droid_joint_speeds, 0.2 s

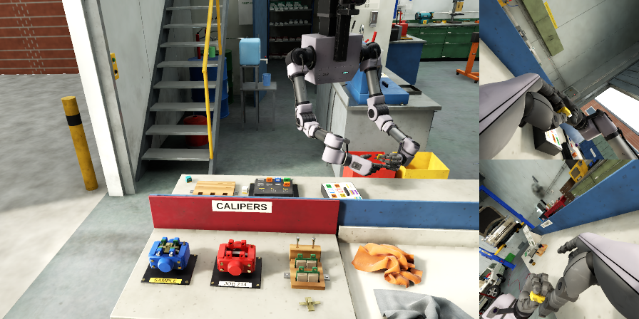R joints 24 1 73 72 -66 15, 589 -41 153, -19 96 -19, 97 16 -15, 70, tips 15 -12 123, 26 103 125, 5 44 74, -11 40 66, -27 38 60. L joints 21 1 56 112 -68 -20, 543 9 149, -17 -96 20, -98 15 -13, 2, tips 15 -37 124, 21 -55 126, 5 -55 125, -12 -41 57, -27 -39 53. Torso joints 604. Base. Camera 1764 -1012 884, -87 23 -45, 27 96 -3

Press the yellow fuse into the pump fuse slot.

[-0.02, 0.05, 0.04, 0.04, -0.02, 0.02, 0.26, 0.001, -0.005, 0.000, 0.000, 0.000, 0.000, 0.000, 0.000, 0.000, 0.000, 0.000, 0.000, 0.000, 0.000, 0.000, 0.00, 0.00, 0.00, 0.00, 0.00, 0.00, 1.00, 0.000, 0.000, 0.000, 0.000, 0.000, 0.000, 0.000, 0.000, 0.000, 0.000, 0.000, 0.000, -0.001, -0.004, -0.008, 0.000, 0.000, 0.000, 0.00]
